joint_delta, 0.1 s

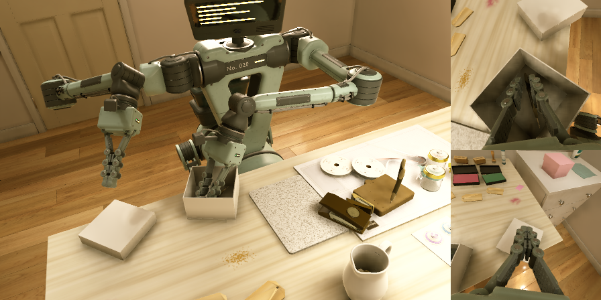R joints 95 102 -69 139 -118 89 66, 440 -469 136, 65 -42 -64, -54 -84 0, 0. L joints 89 0 -83 93 -106 65 28, 482 -278 26, 22 -54 -81, -93 -37 0, 16. Torso joints 175. Camera 1090 -404 609, -78 24 -58, 36 93 -9

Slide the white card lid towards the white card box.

R496503495503495494503540 L518500518497521516495500
